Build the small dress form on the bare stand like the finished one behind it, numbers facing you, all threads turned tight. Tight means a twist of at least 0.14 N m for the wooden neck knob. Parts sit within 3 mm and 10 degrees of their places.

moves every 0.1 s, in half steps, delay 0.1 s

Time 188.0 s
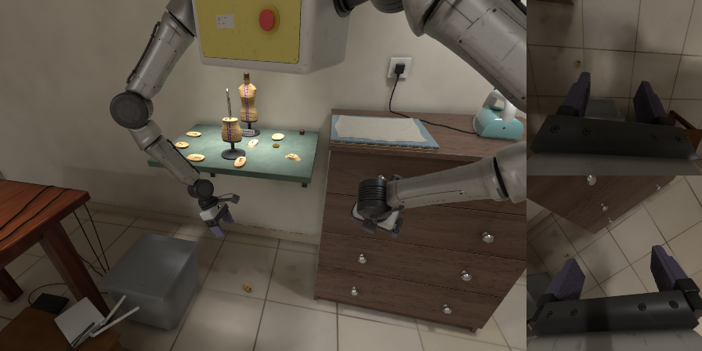C531 R574625390535582546579500439094e605534329 L459667435540590486466500406062e402552441

R500540500e500542500 L498540500e498540498
R500540500e500542500 L500540500e498540498
R500542500e500542500 L500542500e500542500
R500544500e498544500 L500544500e502544502
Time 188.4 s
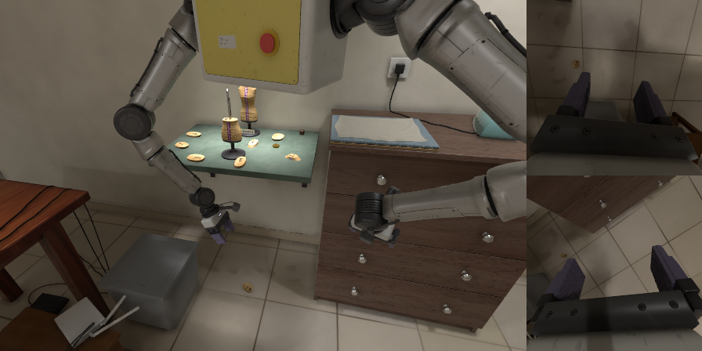C531 R574635390535582545579500439094e605543328 L459676435540590486466500406062e402561441

R500540500e500542500 L500540500e500540500
R500542500e500542500 L500542500e500542500
R500542500e500542500 L500542500e500542500
R500544500e500544500 L500544500e502544500
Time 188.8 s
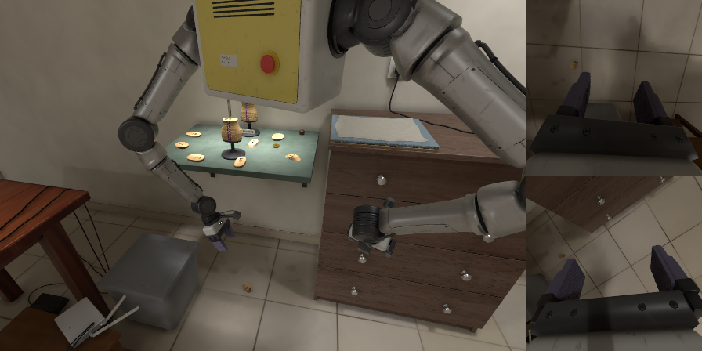C531 R574644390535582546579500439094e605552328 L459686435540590486466500406062e402571441

R500542500e500542500 L500540500e500540500
R500540500e500540500 L500540500e500540500
R500538500e500540500 L500540500e500540500
R500538500e500540500 L500538500e500540498
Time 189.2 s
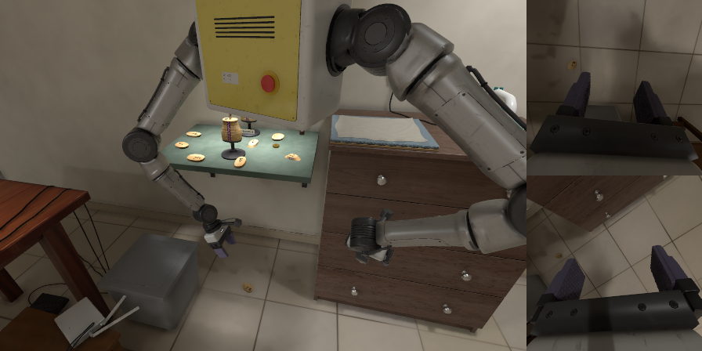C531 R574653390535582546579500439094e605562329 L459695435540590486466500406062e402580441

R500540500e500540500 L500538500e498540498
R500542500e500542500 L500542500e500542500
R500542500e500542500 L500542500e500542500
R500540500e500540500 L500540500e500540500
